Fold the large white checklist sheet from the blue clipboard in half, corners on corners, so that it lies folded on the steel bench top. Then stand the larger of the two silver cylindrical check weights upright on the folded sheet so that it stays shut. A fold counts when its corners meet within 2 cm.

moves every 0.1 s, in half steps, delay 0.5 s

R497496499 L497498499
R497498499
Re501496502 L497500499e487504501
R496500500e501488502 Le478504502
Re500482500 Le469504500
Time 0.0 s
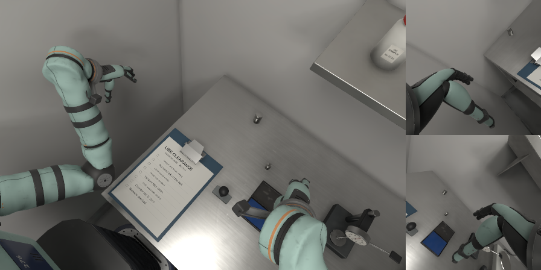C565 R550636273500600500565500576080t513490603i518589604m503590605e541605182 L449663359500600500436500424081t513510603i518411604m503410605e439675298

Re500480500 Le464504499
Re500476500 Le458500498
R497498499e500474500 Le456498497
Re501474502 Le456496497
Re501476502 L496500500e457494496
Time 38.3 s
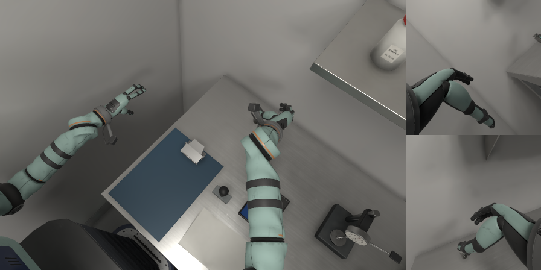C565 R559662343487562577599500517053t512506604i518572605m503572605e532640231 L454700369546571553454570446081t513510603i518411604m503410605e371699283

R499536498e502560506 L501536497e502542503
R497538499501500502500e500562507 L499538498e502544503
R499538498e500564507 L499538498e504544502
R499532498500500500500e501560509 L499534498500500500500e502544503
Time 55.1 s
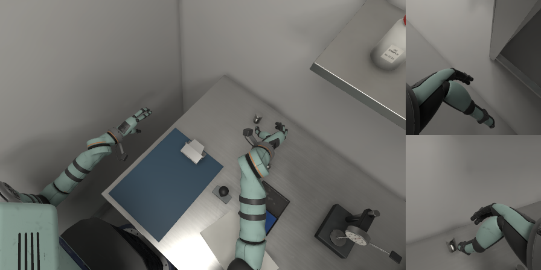C565 R564688343492561579598492516053t513506604i518572605m503572605e538691235 L454735369546571554454571446081t513510603i518411604m503410605e371738284

L503472503t500494501i500506501m500506500
L508448507t500489501i500511501m500512500
L513426512t500489501i500512501m500512500
L515408518t500488500i500511500m500512500
L517400518t500488500i500511500m500512500
L517396518t500488500i500511500m500512500
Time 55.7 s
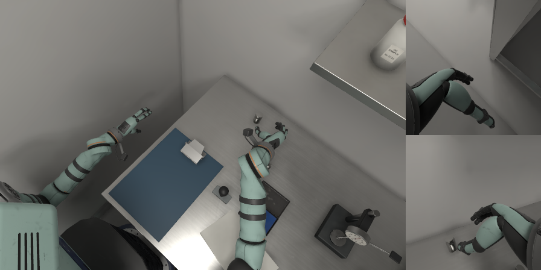C565 R564688343492561579598492516053t513506604i518572605m503572605e538691235 L454734370546571554454571446081t513510603i518411604m503411605e372738285

L517396518t500487500i500511500m500512500
L515396518t500489500i500512500m500512500
L517396518t500490500i500513500m500512500
L517396518t500490500i500506500m500505500
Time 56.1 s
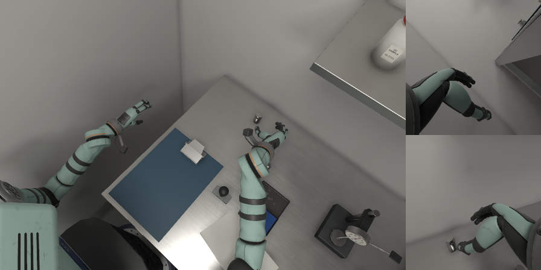C565 R564688343492561579598492516053t513506604i518572605m503572605e538691235 L457717373546571554454571446059t513497605i518426606m504425605e378737296

L517396518t500497500i500506500m500505500
L517396518t500496500m500504500
L517396518t500498499i500503499m500502499
L519396514t501487496i500509497m500504498
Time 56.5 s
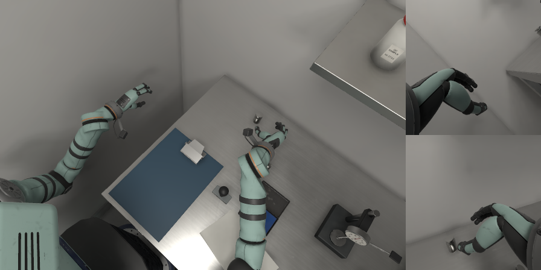C565 R564688343492561579598492516053t513506604i518572605m503572605e538691235 L461695378546571553454571446031t513483605i518440606m504440605e389730311

L525400502500502500500t500498500i500502500m500501500
L535406484500506500500t501491498i500506499m500503500
L546424460501516503500t501487496i499508497m500505499
L555444440501528504500t499503501i500497500m500499500
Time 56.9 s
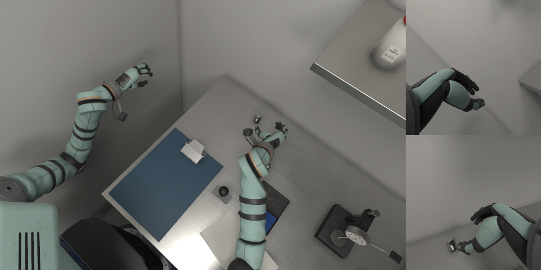C565 R564688343492561579598492516053t513506604i518572605m503572605e538691235 L465673382546571553454571446017t513477605i518447606m504447605e402718326

L557458428499532502500
L558468422499532502500i501493502
L559474420499530504500t500505501
L557474420499530504500
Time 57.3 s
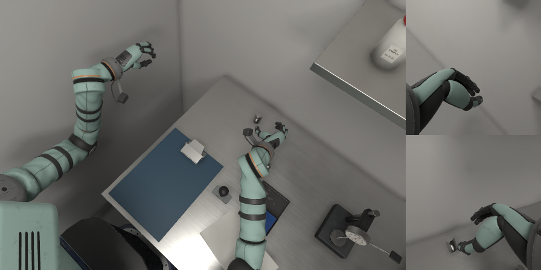C565 R564688343492561579598492516053t513506604i518572605m503572605e538691235 L472653381548571551452570448006t513469603i518452604m504449605e414703334

L557472420499530502500
L559472420497530501500e544474480
L559472420497530501500e545472479
L559472420499530502500e537468482
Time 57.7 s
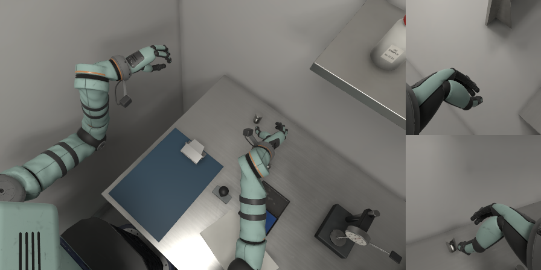C565 R564688343492561579598492516053t513506604i518572605m503572605e538691235 L486645366556573539439568460012t512472604i518448605m504448605e423696333

L559474420499530504500e521460498
L558474422499530504500e521458498
L557474422499532502500e522458497
L558472422497532501500e523454495
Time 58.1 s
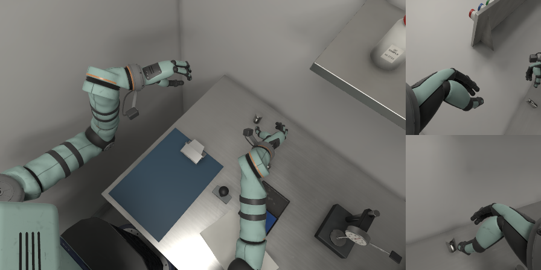C565 R564688343492561579598492516053t513506604i518572605m503572605e538691235 L500639348562575525430566474013t513474604i518448605m504448605e433689330

L558472422497530501500e521450494
L558474422499530502500e523448488
L555474427499528502500e523448486
L549476434497524501500e519450485
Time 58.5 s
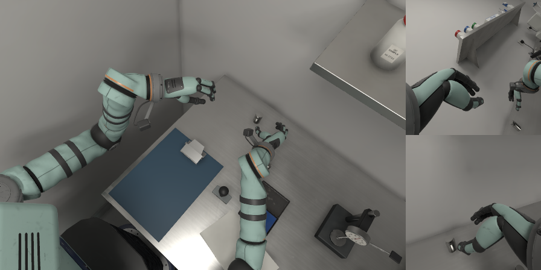C565 R564688343492561579598492516053t513506604i518572605m503572605e538691235 L514634331563577510424564490013t513474604i518448605m504448605e438680329

L537482451498518499500e514458490
L523484467498514499500e506468496
L509492484e503484499
hold
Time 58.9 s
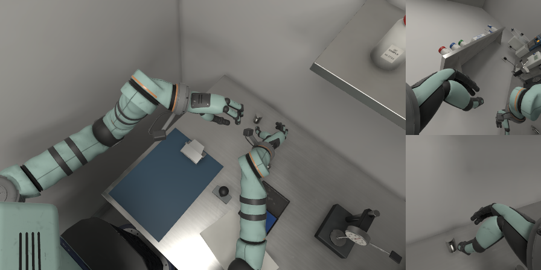C565 R564688343492561579598492516053t513506604i518572605m503572605e538691235 L528629313562579495422562508013t513474604i518448605m504448605e443668327

hold
L496496501
hold
hold
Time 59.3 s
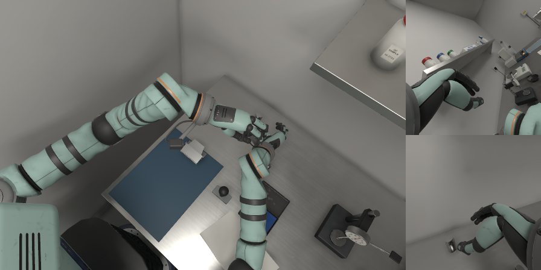C565 R564688343492561579598492516053t513506604i518572605m503572605e538691235 L536626303559579487423561517014t513474604i518448605m504448605e445660325

hold
L496496499e487486515
Le468464534
Le455444542
Le452434537
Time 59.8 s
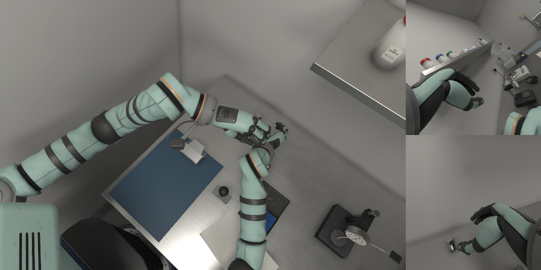C565 R564688343492561579598492516053t513506604i518572605m503572605e538691235 L536626303560579486423561517014t513474604i518448605m504448605e445660325

Le451430528
Le457430518
L496498499e460428508
Le466430500
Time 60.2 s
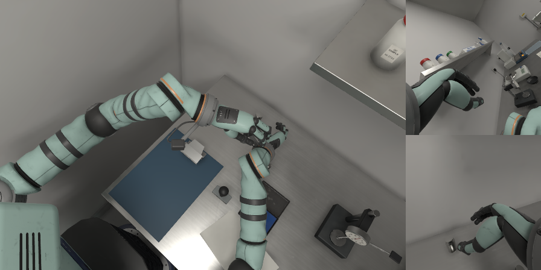C565 R564688343492561579598492516053t513506604i518572605m503572605e538691235 L536626303560579487423561517014t513474604i518448605m504448605e439653331

Le470432490
Le476436484
L496496501e484454484
Le492478491
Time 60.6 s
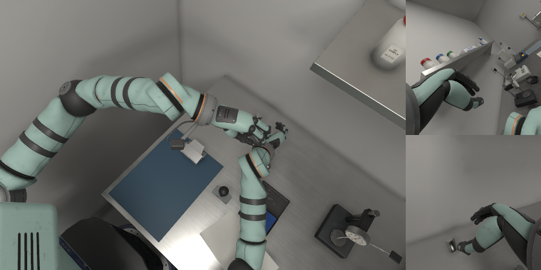C565 R564688343492561579598492516053t513506604i518572605m503572605e538691235 L536626303560579487423562517014t513474604i518448605m504448605e429637336

hold
hold
hold
hold
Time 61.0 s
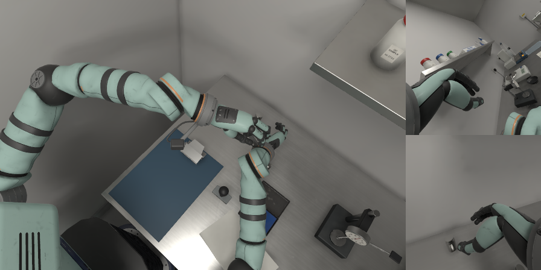C565 R564688343492561579598492516053t513506604i518572605m503572605e538691235 L536626303560579486423562517014t513474604i518448605m504448605e423623333

L492518487502502501500
L483542474501506503500
L477562465501508504500
L474574458503508505500
L471582453503508505500
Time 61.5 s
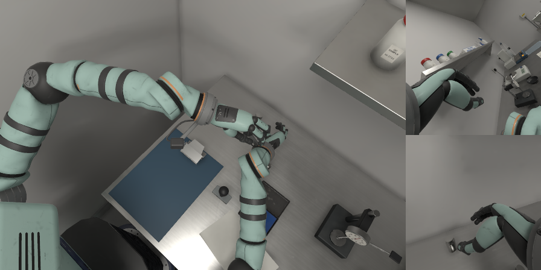C565 R564688343492561579598492516053t513506604i518572605m503572605e538691235 L536626304560579486423561517014t513474604i518448605m504448605e422622332

L470584450502510507500
L470586450502512507500
L472586451502510507500
L472586451502510507500
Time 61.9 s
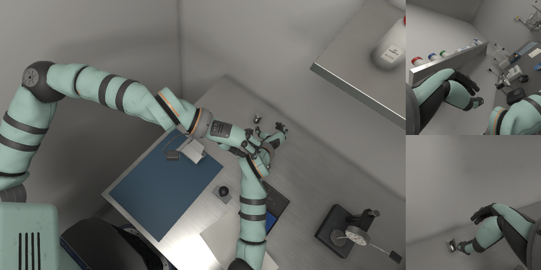C565 R564688343492561579598492516053t513506604i518572605m503572605e538691235 L532639297557581485422559522014t513474604i518448605m504448605e420623334

L469586452503510505500
L472586451503510505500
L475582452503510505500
L484576459503508505500
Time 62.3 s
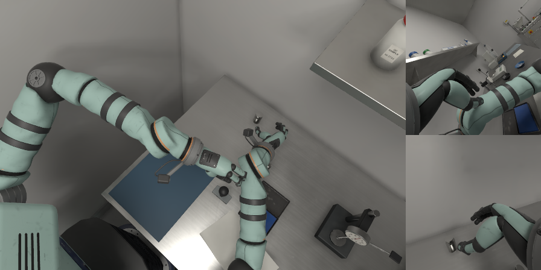C565 R564688343492561579598492516053t513506604i518572605m503572605e538691235 L526658286552583482422555528014t513474604i518448605m504448605e421630337

L496568467501506504500
L507560473
L516554476
L519552479
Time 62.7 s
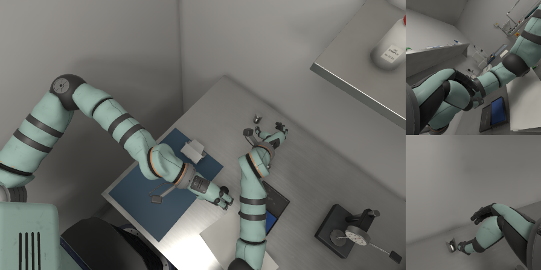C565 R564688343492561579598492516053t513506604i518572605m503572605e538691235 L521678276548586480422552535014t513474604i518448605m504448605e426646340

L521550479
L520542483
L514532488
L504516493
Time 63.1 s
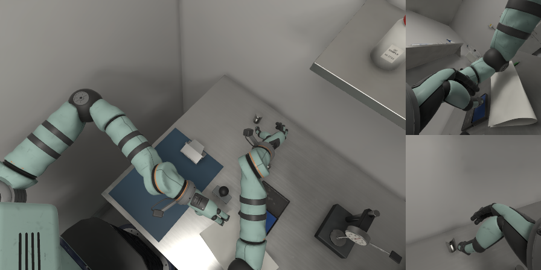C565 R564688343492561579598492516053t513506604i518572605m503572605e538691235 L522692270545587478422550537014t513474604i518448605m504448605e431659338

L499502497
hold
hold
hold
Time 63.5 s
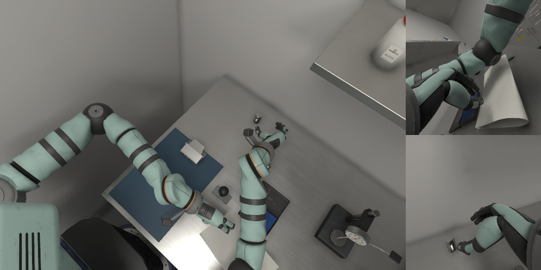C565 R564688343492561579598492516053t513506604i518572605m503572605e538691235 L527702266545587479422550537014t513474604i518448605m504448605e436668334

hold
L496498501
hold
L496496501
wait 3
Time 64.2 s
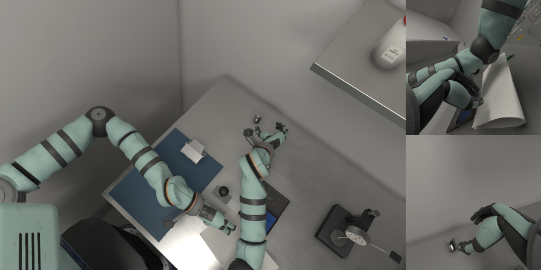C565 R564688343492561579598492516053t513506604i518572605m503572605e538691235 L527703266545587479422550537014t513474604i518448605m504448605e436669334

L503514497
L508532494e510518488
L506534494e507520490
L502528494e502522492
L499524497e500522494
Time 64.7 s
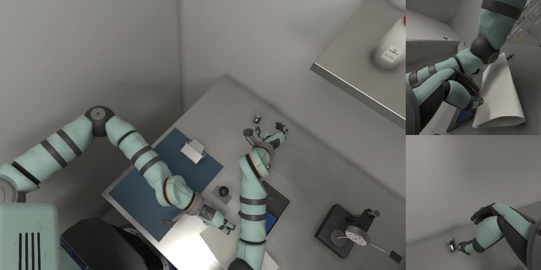C565 R564688343492561579598492516053t513506604i518572605m503572605e538691235 L527703266545587479422550537014t513474604i518448605m504448605e435669334

L499520497e499520496
L498512499e501512498
Le501504498
hold
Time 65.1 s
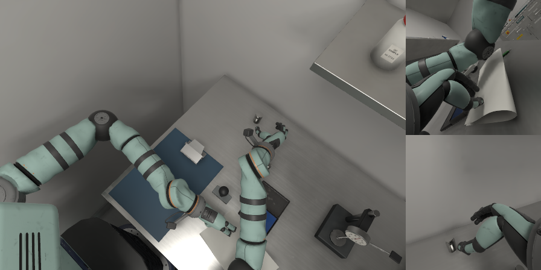C565 R564688343492561579598492516053t513506604i518572605m503572605e538691235 L529710265545587479422550537014t513474604i518448605m504448605e437674332

Lt500506502
hold
Re511482497 Lt500508502
R498496499e522464490
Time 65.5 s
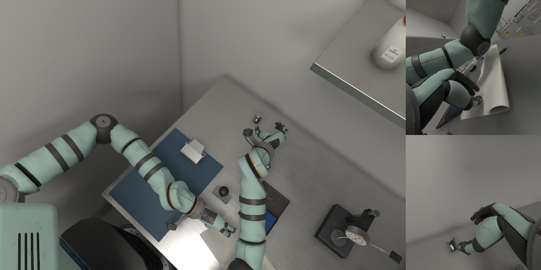C565 R564688343492561579598492516053t513506604i518572605m503572605e538691235 L529713265545586478422550537009t513469603i518448605m504448605e437676332

Re525456489 Lt500509502
Re520458492 Lt500510502
R499498497 Lt500511502
Lt500511503
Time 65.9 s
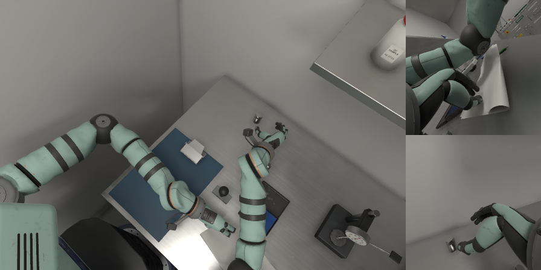C565 R564688343492561579598492516053t513506604i518572605m503572605e539690234 L529713265545586478422550537009t513469603i518448605m504448605e437676332

Lt500512503
hold
Lt500513502
L494504500t499514502
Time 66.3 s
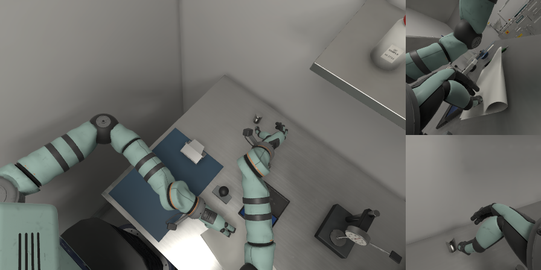C565 R564688343492561579598492515053t513506604i518572605m503572605e543682232 L529713265545586478422550537010t513470603i518448605m504448605e437676332

L479504502t499515502
L463504503
L455504504t500516502
L454504506t500517502
L458504506
L465500504t501517503
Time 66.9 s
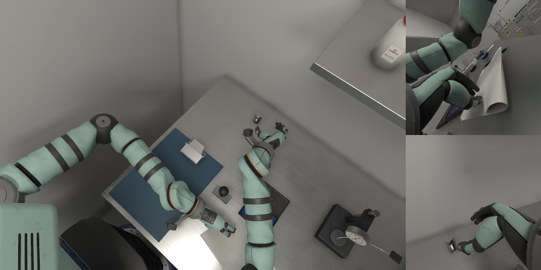C565 R564688343492561579598492516053t513506604i518572605m503572605e543682232 L528713265545586479422550537010t513470604i518448605m504448605e435677333

L478482503t501517503
L489462501
L496448501
L496446501t500493499
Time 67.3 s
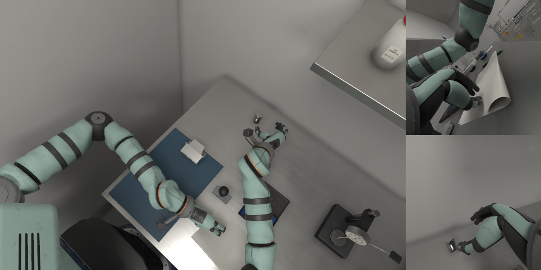C565 R564688343492561579598492516053t513506604i518572605m503572605e543682232 L519712266546586479422550537011t512471604i518448605m504448605e429680337

L496464499t500487498
Lt500487498
hold
hold
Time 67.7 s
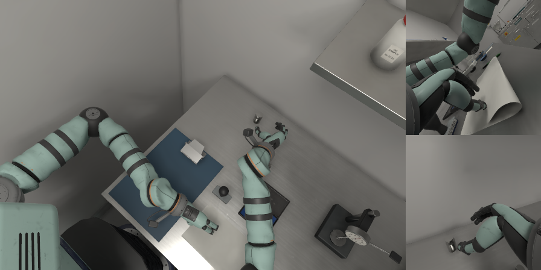C565 R564688343492561579598492516053t513506604i518572605m503572605e543682232 L516707267545587479422550537027t513487606i518448605m504448605e428675339

hold
hold
R498510512499500504500 L501474504
R500526525498500506500 L503450511
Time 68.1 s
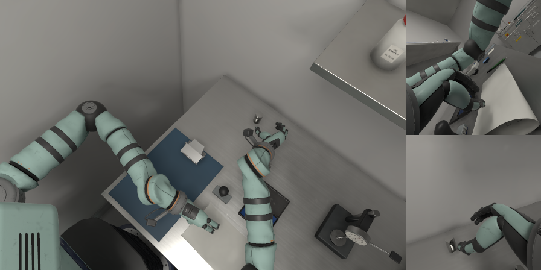C565 R564688343492561579598492516053t513506604i518572605m503572605e543682232 L516701267545587479422550537016t513476605i518448605m504448605e428671339

R500534534498500508500 L507430519
R501536536498500508500 L510414522
R498530531498500506500 L511404525
R498520520499500504500 L512404527e483388493
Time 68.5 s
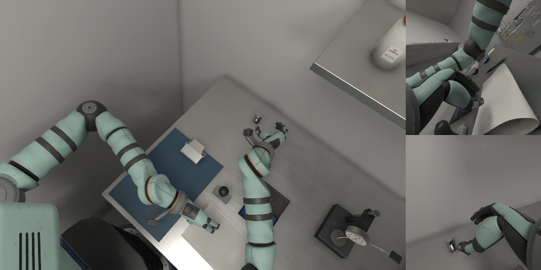C565 R564688343492561579598493516053t513506604i518572605m503572605e542682233 L516701267545587479422550537014t513474605i518448605m504448605e428669340

R498508508 L513406531501498498500
R498500499 L516406536499494496500
L518410542498490493500
L517414545496486492500
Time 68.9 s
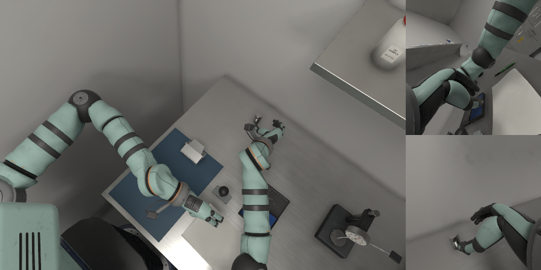C565 R564697351488562578599499516053t513506604i518572605m503572605e538683240 L518685271545587479422550537014t513474605i518448605m504448605e427651340

L516416547497486491500
L518416548499486491500
L517422545498488493500
L513430538498490493500
